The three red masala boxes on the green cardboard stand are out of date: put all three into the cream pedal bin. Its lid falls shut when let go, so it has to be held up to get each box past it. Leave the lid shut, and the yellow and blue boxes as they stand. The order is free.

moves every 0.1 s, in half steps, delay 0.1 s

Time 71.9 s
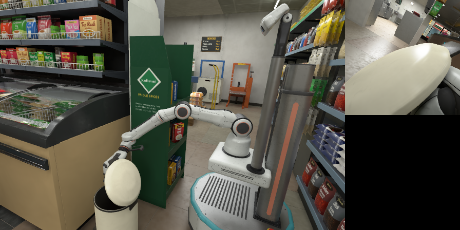C517 R430674464503595469461472412064t521524676i534608678m509609678r486557594l470556585e523567505

R496400493494514484500
R500404492494514484500
R498410493496514484500
R493410494499514487500
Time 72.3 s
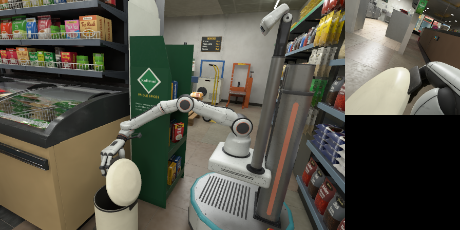C517 R429653462511593464449474418064t521524676i534608678m509609678r486557594l470556585e526556504

R487412502504510493500
R480408511507508498500
R477410514510506503500
R480414513509506505500
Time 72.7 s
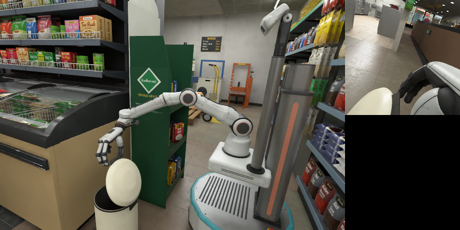C517 R426634463513593465441479422064t521524676i534609678m509609678r486557594l470556585e529546503

R490424505509506505500
R502432499509504505500
R526438491510504503500
R546442490508506500500
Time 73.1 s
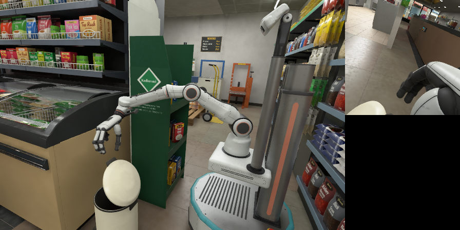C517 R423617464509595471438483423064t521524676i534609678m509609678r486557594l470556585e534538502

R571446493508506500500
R589452494508506502500
R601458496508506502500
R606464499506504502500
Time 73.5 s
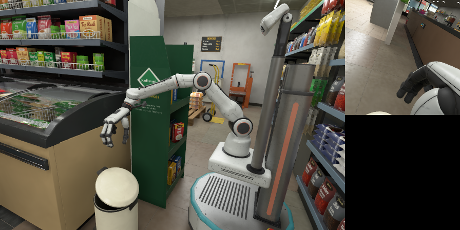C517 R436607463507597477434487426064t521524676i534609678m509609678r486557594l470556585e549519499

R605474503506504502500
R607476506504506501500
R608478508504506501500
R609482512504506501500
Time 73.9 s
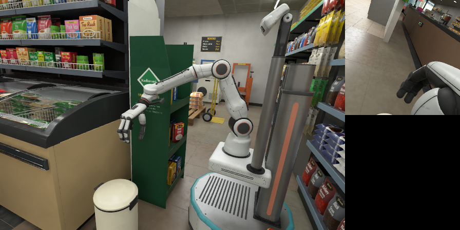C517 R459600463503598480431487429064t521524676i534609678m509609678r486557594l470556585e572503497

R610484517502506501500
R605486524502506501500
R602490535499506502500
R601492546499506502500
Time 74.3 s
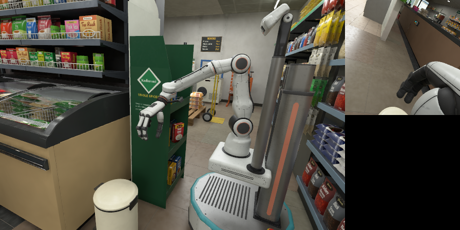C517 R482597467499598482428486432064t521524676i534609678m509609678r486557594l470556585e597496496

R596494557498506499500
R588496563498506499500
R583500572496508499500
R579502574496508499500
